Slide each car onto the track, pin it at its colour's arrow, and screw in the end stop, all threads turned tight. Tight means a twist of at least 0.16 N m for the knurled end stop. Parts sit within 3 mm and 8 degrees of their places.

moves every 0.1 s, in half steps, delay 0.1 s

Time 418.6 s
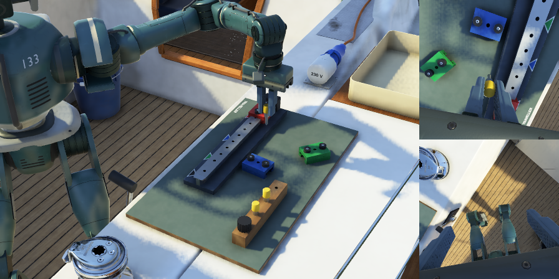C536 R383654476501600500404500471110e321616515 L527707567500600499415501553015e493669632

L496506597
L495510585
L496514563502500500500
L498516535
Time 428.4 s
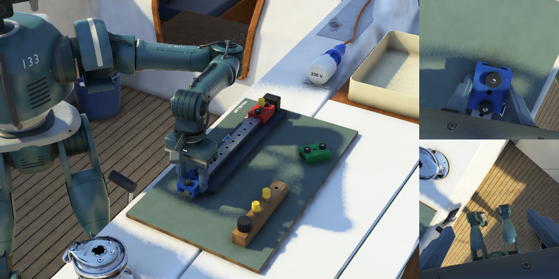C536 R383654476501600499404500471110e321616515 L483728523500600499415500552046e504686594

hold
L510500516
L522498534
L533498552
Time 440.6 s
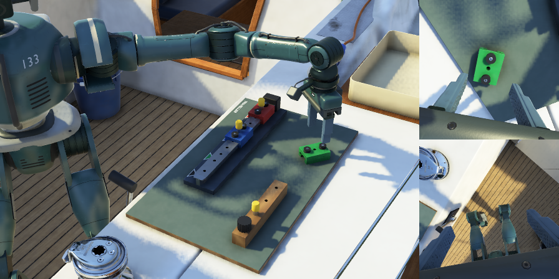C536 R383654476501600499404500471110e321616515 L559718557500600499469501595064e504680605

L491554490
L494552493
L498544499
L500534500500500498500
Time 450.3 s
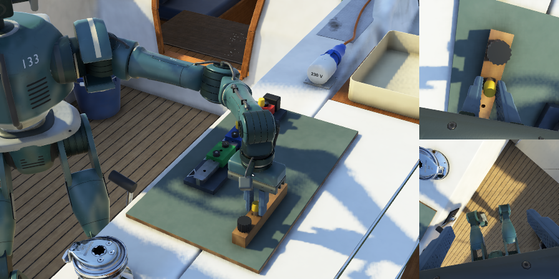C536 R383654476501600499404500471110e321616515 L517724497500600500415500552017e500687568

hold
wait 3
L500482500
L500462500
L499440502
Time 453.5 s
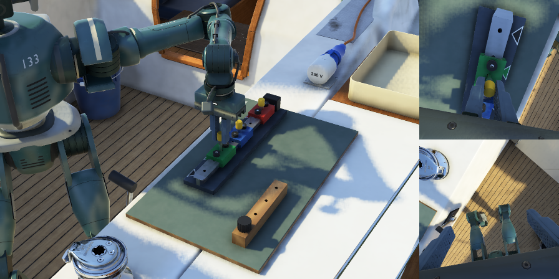C536 R383654476501600499404500471110e321616515 L499716550500600500415500552015e498674623

L500522502
L500520500
L500512500
hold
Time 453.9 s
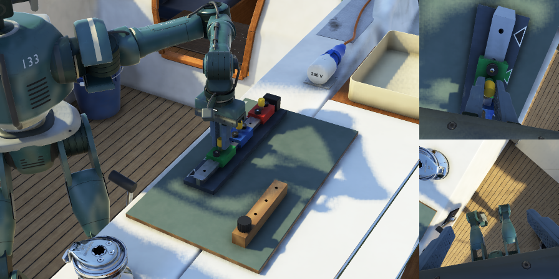C536 R383654476501600499404500471110e321616515 L499720549500600499415500552015e498673624

hold
L500502500500502500524
hold
hold
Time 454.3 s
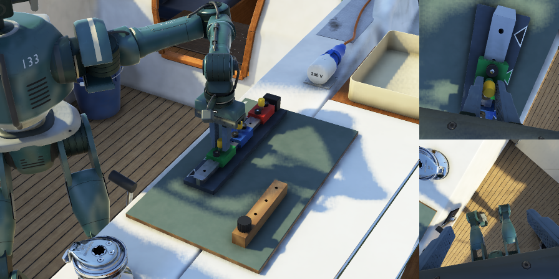C536 R383654476501600499404500471110e321616515 L499721549500600500415500553023e498673624

hold
hold
hold
L500490500
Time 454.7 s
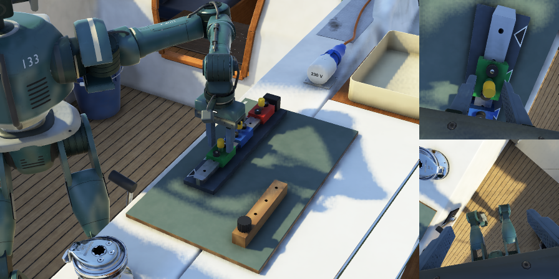C536 R383654476501600499404500471110e321616515 L499721549500600500415500553039e498673624

L500472500
L501456487498490500505
L505452462498474500500
L511466434500456500500
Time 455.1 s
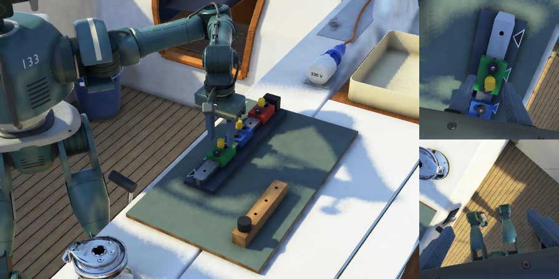C536 R383654476501600499404500471110e321616515 L499714548500600499413501548044e498674623

L516486410500440500500
L518502399500432500500
L517510395500428500500
L517510395500426500500e505520390
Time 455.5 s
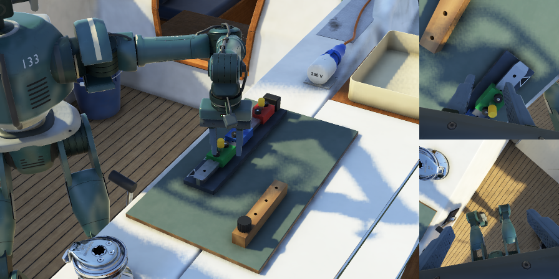C536 R383654476501600499404500471110e321616515 L503711529500600499400500507044e504680603

L519510395500426500500e496512396
L519508395498428499500
L518510393498428499500
L520512399500430500500
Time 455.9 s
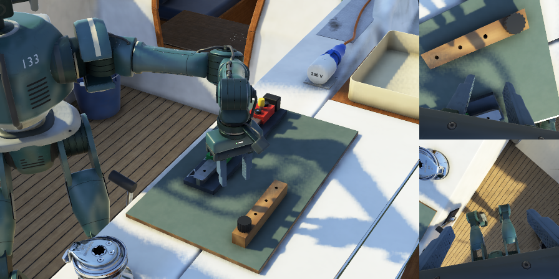C536 R383654476501600499404500471110e321616515 L506713507500600499411499455044e503683580

L519514403500434500500
L515518423498446499500
L511520448497464497500
L508516473498482499500
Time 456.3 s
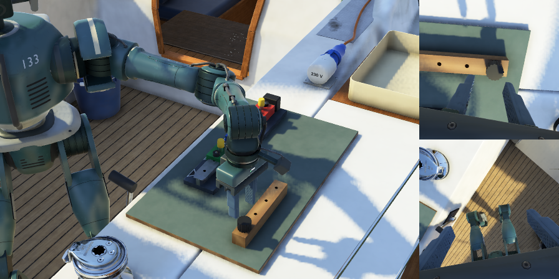C536 R383654476501600499404500471110e321616515 L509716488499600500438499422044e497684560

L504508489500494498500
hold
hold
hold
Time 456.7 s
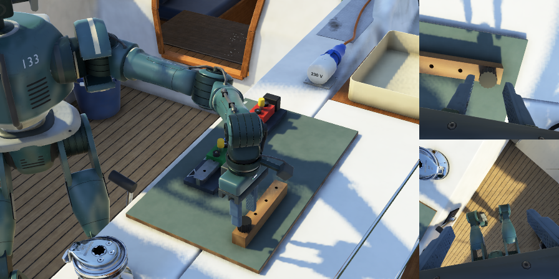C536 R383654476501600499404500471110e321616515 L510718486500600500442500418044e496684557

L502512501
L502522501
L502528501
L500528500
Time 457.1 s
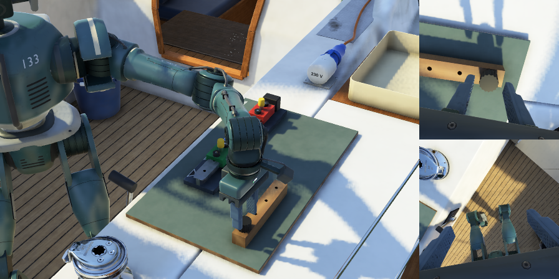C536 R383654476501600499404500471110e321616515 L510721486500600499442500419044e496685557

L500526500
L500522500
hold
L500504502
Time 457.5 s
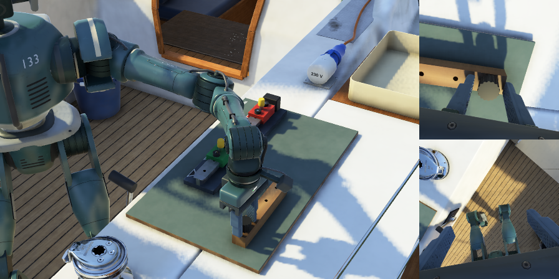C536 R383654476501600499404500471110e321616515 L510726486500600499442500419044e496688558

hold
L500500500500500500475
hold
hold
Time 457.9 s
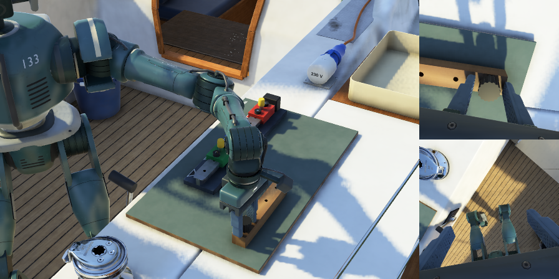C536 R383654476501600499404500471110e321616515 L510726486500600499442500419038e496688558

hold
hold
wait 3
L500482500
L499466504499496502500
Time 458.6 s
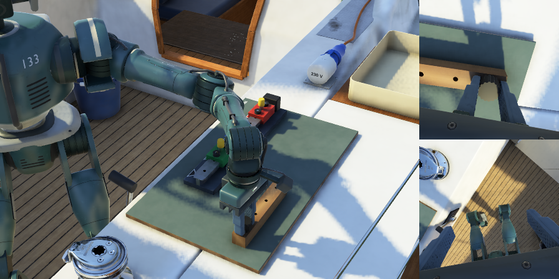C536 R383654476501600499404500471110e321616515 L510726486500600499442500419028e496688558

L490466527499476502500e515488527
L479474552500452500500e523498556
L471484570500438500500e527506572
L468490575500434502500e525502572
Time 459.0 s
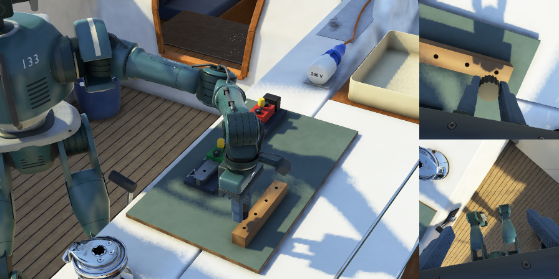C536 R383654476501600500404500471110e321616515 L508720492500600499457499410028e499686564

L469494577500432502500
L469496577500432502500
L468494575500432502500
L469494577500430502500
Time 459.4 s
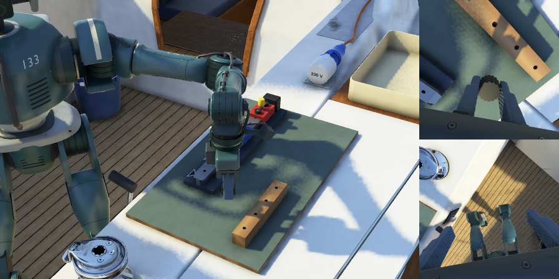C536 R383654476501600500404500471110e321616515 L502718508501600499504499400028e503686580

L469494577500430502500
L469496577500432502500
L469498571500436502500
L474502564500442502500
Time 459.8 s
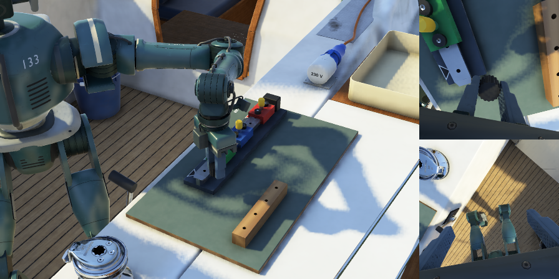C536 R383654476501600500404500471110e321616515 L495717524501600499551499414028e504684596

L480508548500456502500
L487514532500472502500
L493512516500486500500
L499504504500496500500
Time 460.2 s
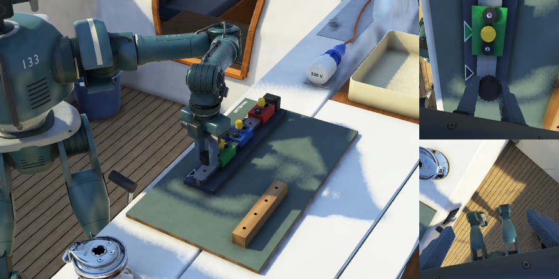C536 R383654476501600500404500471110e321616515 L491719535500600499577500436028e503680607

hold
hold
L497502495
L492506492
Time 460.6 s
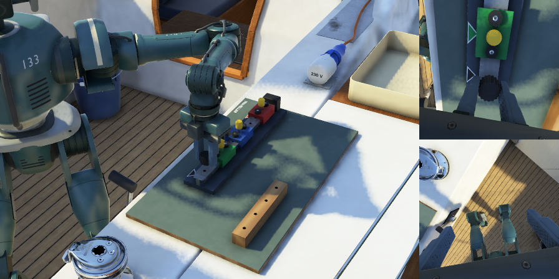C536 R383654476501600499404500471110e321616515 L491719535500600499578500437028e503679608

L492510492
L495512495
L497512497
L500514498
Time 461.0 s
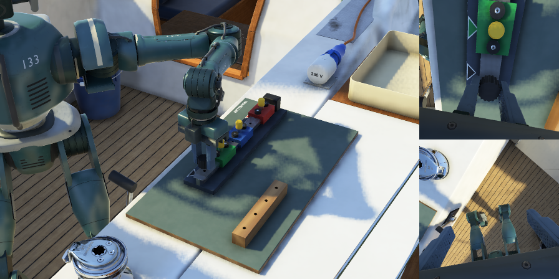C536 R383654476501600499404500471110e321616515 L489721534500600499578500437028e503680606

L500512500
L500512500
hold
hold
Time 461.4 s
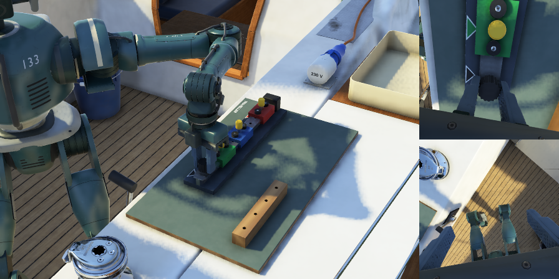C536 R383654476501600499404500471110e321616515 L489724534500600500578500437028e503680606

hold
L498502500498516500500
L498502500498536500500
L498502500500568500500
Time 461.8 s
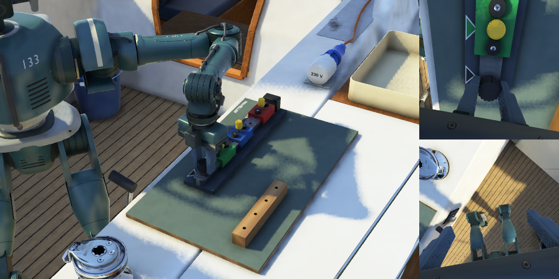C536 R383654476501600499404500471110e321616515 L489724534500600500575500434028e503680606

L498502500500598500500
L498502500500614500500
L498502500500616500500
L498502500500616498500
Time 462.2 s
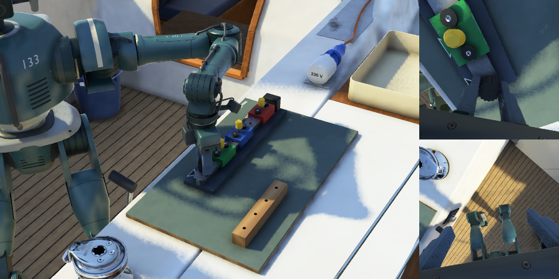C536 R383654476501600499404500471110e321616515 L489724533500600500522500402028e503680606

L499502502500616498500
L499502502500618498500
L499502502500618498500
L499502502500618498500
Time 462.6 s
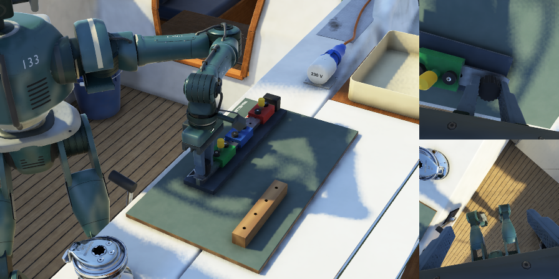C536 R383654476501600500404500471110e321616515 L489724533500600500443499418028e503681606

L499502502500616498500
L500502502500616498500
L500502502500616498500
L500502502500616498500
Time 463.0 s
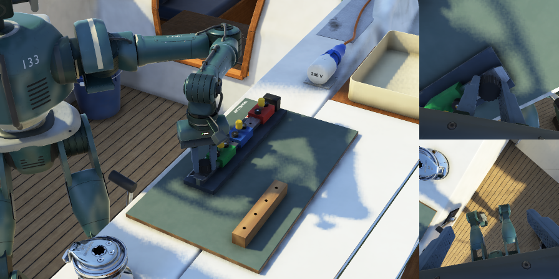C536 R383654476501600499404500471110e321616515 L489724533499600500401499488028e503681606

L500502502500616498500
L500502502498616499500
L502502501498618499500
L502502501498616499500
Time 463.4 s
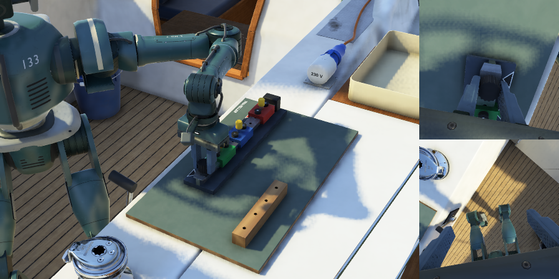C536 R383654476501600499404500471110e321616515 L489724533499600500424500566028e503681606

L502502501498616499500
L502502501498618499500
L502500500498616499500
L502500500498616499500
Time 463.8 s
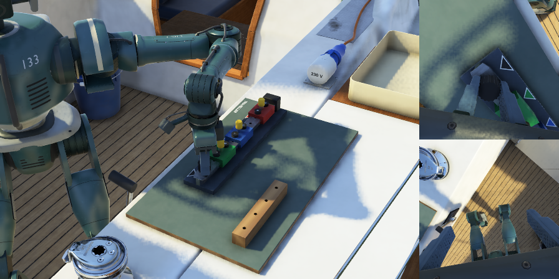C536 R383654476501600499404500471110e321616515 L489724533499600500498500600028e503681606

L502500500498616499500
L502500500498616499500e501492504
L502500500498612499500
L502500500498592499500
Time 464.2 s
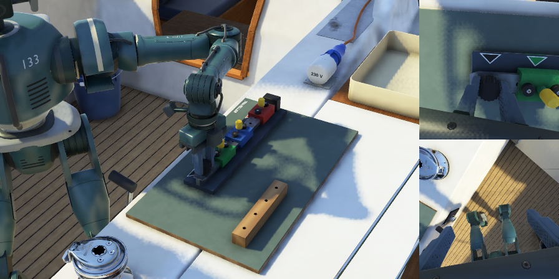C536 R383654476501600499404500471110e321616515 L489724534499600500573500568028e503681606

L500500500498566499511
L500500500498522499500
L500500500498478500500
L500500500498430500500
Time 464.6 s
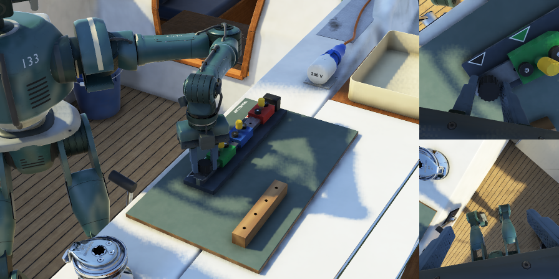C536 R383654476501600499404500471110e321616515 L489724534500600500596500527039e503681606

L500500500498396500500
L500500500500382500500
L500500500500378502500
L500500500500376502500
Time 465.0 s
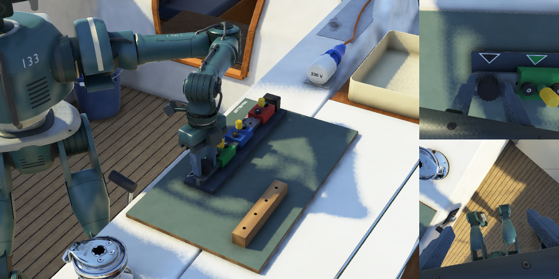C536 R383654476501600499404500471110e321616515 L489724534500600499560501580039e503680607

L500500500500376500500
L500500500500378500500
L500500500498378500500
L500500500499378502500
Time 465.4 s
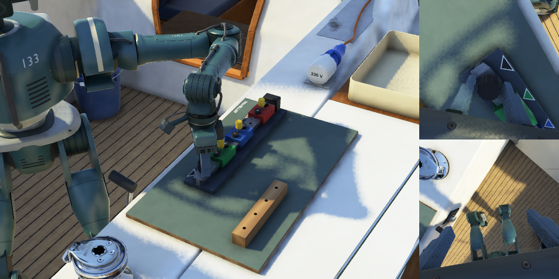C536 R383654476501600499404500471110e321616515 L489724534500600499474501597039e503681607

L500500500500376502500
L500500500500376502500
L500500500500376500500
L500500500500376500500
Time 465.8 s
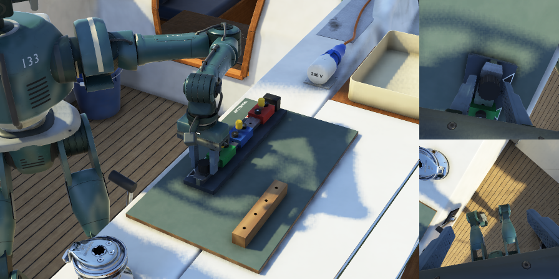C536 R383654476501600499404500471110e321616515 L489724534500600499409500541039e503681607

L500500500500378502500
L500500500499378502500
L500500500498376500500
L500500500500376500500
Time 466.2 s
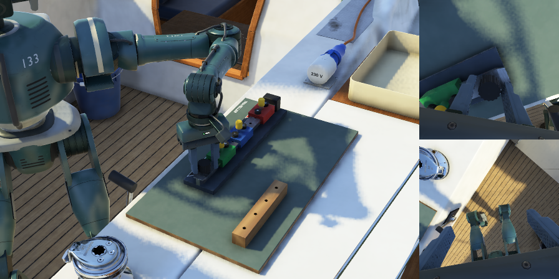C536 R383654476501600499404500471110e321616515 L489724534500600499411499454039e503681607

L500500500500376502500
L500500500500378502500
L500500500499378502500
L500500500498378500500
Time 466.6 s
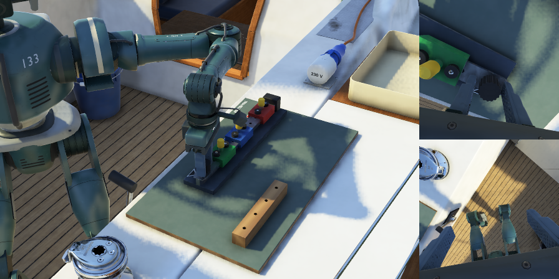C536 R383654476501600499404500471110e321616515 L489724534500600499480499402039e503681607

L500500500500382500500
L500500500500404500500
L500500500500434500482
L500500500500478500500
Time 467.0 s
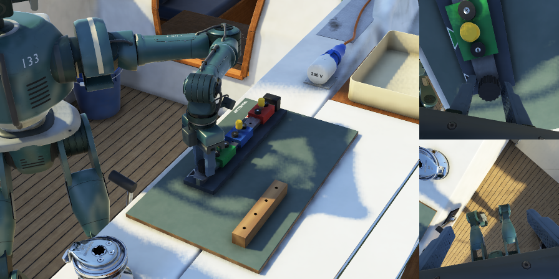C536 R383654476501600499404500471110e321616515 L489724534500600499558499418039e503681607

L500500500500522500500
L500500500500568500500
Re500502500 L498500500500604500500e500492502
L498500500500620500500
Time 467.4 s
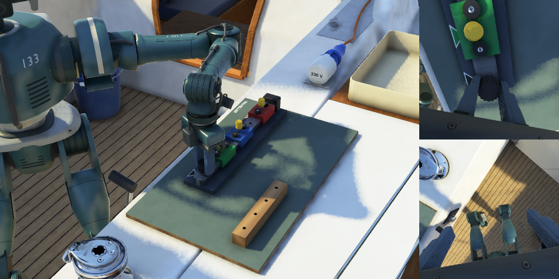C536 R383654476501600499404500471110e321616515 L489724534500600499549499413028e503681607

L498500500500624500500
L498500500501626498490
L498500500500624498500
L498500500500624498500
